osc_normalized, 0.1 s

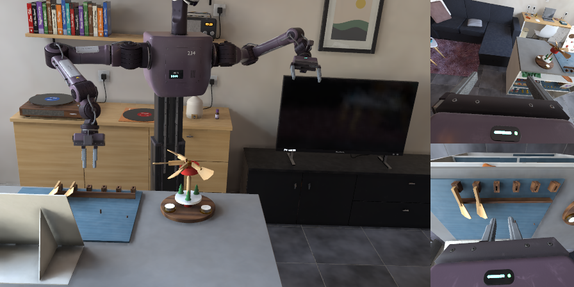R 404 -443 138, 34 -8 -94, 23 97 0, 26. L 274 551 420, 79 -30 -53, -32 -95 5, 110. Base. Camera 2029 -567 855, -87 34 -36, 34 94 5

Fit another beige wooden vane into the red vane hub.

[-0.063, -0.106, -0.088, 0.000, 0.002, -0.041, 0.53, 0.000, 0.000, 0.000, 0.000, 0.000, 0.000, -1.00, 0.000, 0.000, 0.000]
